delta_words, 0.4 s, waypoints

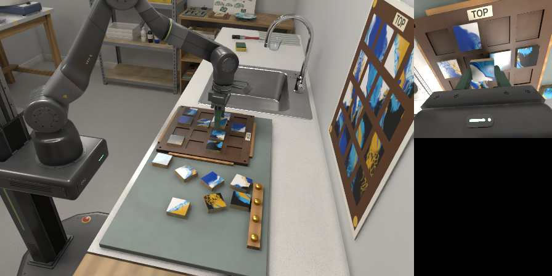R 72 568 918, -1 100 -1, -27 -1 -96, 51. Base. Camera 642, 3 58 82, 100 -5 0

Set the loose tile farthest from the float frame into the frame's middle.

R right 8 down 8 away 21 ccw 4 close 11 B500500500
